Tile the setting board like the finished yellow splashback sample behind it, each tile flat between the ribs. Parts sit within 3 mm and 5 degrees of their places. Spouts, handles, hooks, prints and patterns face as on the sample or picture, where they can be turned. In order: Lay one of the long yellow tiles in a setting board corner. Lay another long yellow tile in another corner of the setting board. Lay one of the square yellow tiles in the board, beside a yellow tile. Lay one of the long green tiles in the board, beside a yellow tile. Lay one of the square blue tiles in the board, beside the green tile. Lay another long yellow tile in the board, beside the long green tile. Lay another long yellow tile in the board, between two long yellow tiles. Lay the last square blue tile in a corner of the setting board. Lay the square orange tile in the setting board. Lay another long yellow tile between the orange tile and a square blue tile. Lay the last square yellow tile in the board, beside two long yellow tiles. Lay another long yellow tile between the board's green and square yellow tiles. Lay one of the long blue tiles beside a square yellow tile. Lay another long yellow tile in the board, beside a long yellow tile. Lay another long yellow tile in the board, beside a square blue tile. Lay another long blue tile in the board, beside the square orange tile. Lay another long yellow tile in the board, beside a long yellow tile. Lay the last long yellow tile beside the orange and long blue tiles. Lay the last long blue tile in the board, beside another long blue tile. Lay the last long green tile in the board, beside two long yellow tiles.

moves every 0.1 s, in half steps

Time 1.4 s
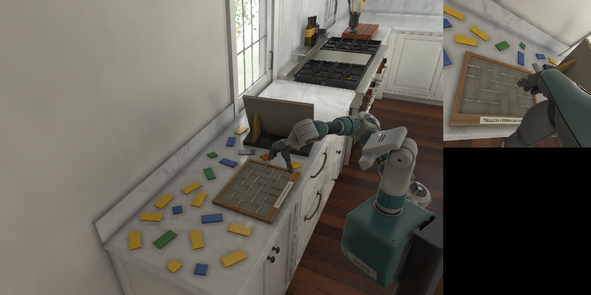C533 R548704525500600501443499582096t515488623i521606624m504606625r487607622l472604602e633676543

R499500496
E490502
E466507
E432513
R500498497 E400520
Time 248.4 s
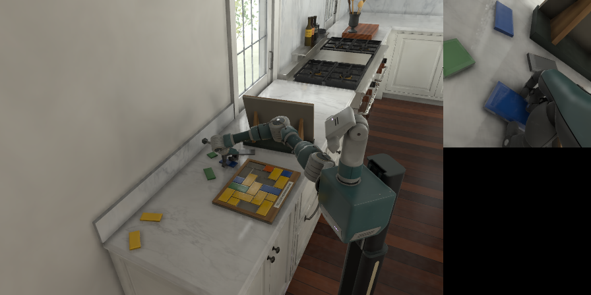C533 R495776629500600500558500582025t517519607i516575607m506544571r490540563l479539557e560704595

R503474497m500500497
R507454496m500500497r500500497l500500498
R513438495500498498500m500500497l500500498
R530434487497498497500m500500497r500501497l500500498
R550440478497496495500
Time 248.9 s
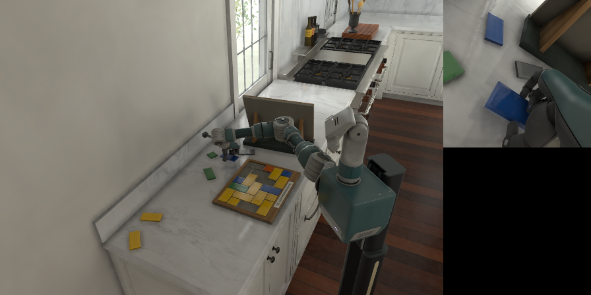C533 R498764627501600499557500582025t517519607i516575608m506544566r490540558l479540553e565705596

R571458471496494493500m500500497l500501498
R582480465494492493500
R588494461494492491500m500501498r500501499l500501499e571510506
R588500461494494491500e571488504
R582506465494494491500e564474502
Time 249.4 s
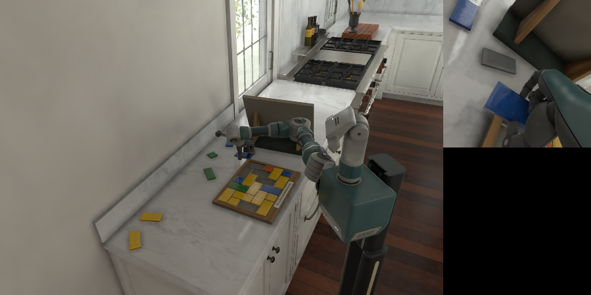C533 R519759619508600495552500585026t517519607i516575608m506545563r490541557l478541551e585708598

R573516469496494491500r499502499l500501500e555468500
R552524476496496493500e535468500
R527532486e514470497
R509526494e500480500
R502512498e498492500
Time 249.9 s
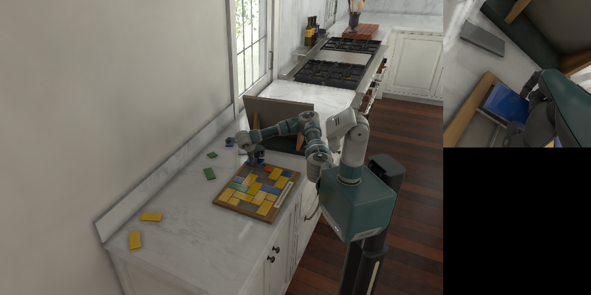C533 R531765614513599493550500587026t517519607i516575608m506545563r490543556l478542551e593700598

Re498500500
hold
R502498498
R504506499
R511516502498500498500e496482499
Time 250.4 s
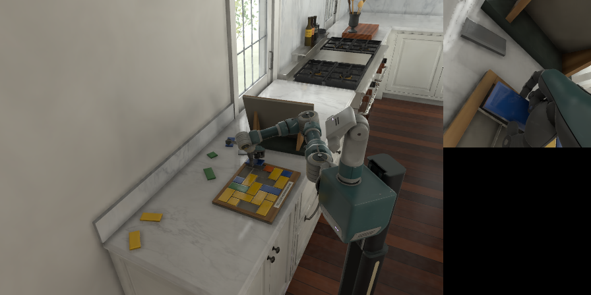C533 R531767614513599492550500587026t517519607i516575608m506545563r490543556l478542551e593700598

R511522504e494476499
R508520500e492488500
R502516498e496502501
R498510498e494506501
R496504501e490500500
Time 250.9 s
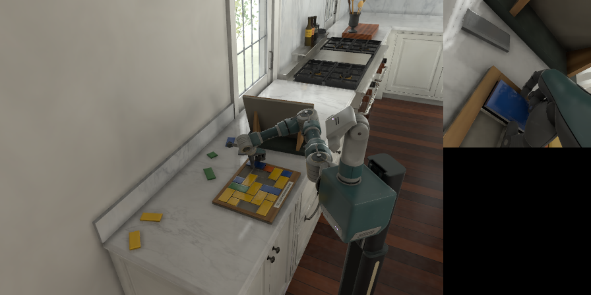C533 R532771614514599491550501587026t517519607i516575608m506545563r490543556l478542551e593698598

Re490496500
hold
hold
hold
hold
R500500498
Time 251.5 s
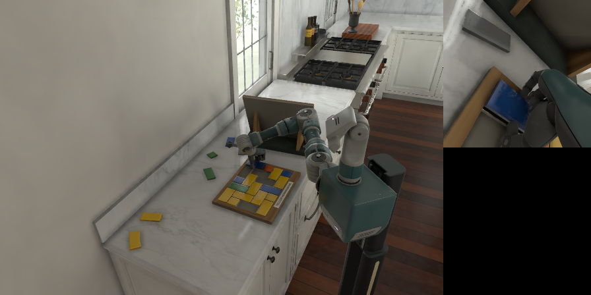C533 R532771615514599491550501587026t517519607i516575608m506545563r490543556l478542551e592697598

hold
R498500498
hold
hold
hold
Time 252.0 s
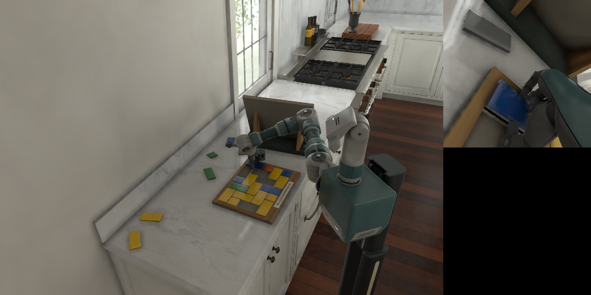C533 R532772615514599491550501587026t516519607i516575608m506545563r490543556l478542551e592697598

R503492495493500487500
R505486493487498478500
R503492493490498484500
R501502496e484490500
R503506497
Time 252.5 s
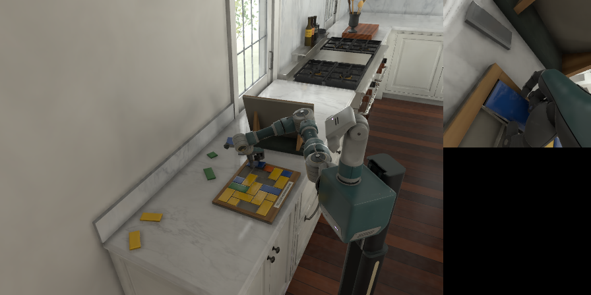C533 R533770614524596486549501587026t517519607i516575608m506545563r490543556l478542551e588696598

R502506498
R498506500
R496504501
hold
R498502500
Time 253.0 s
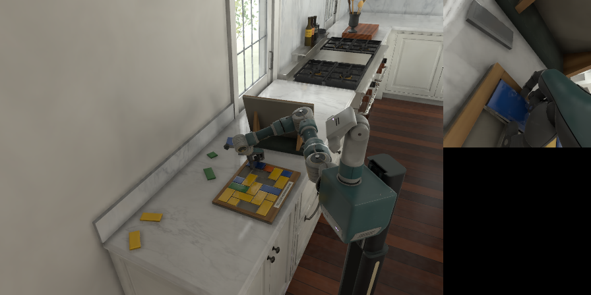C533 R532771614524596486549501587026t517519607i516575607m506545563r490543556l478542551e587696598

hold
R500502498500500498500
R500502498
hold
R500502498500500500500t500511497i502489497
R500500498t500504499i501496499
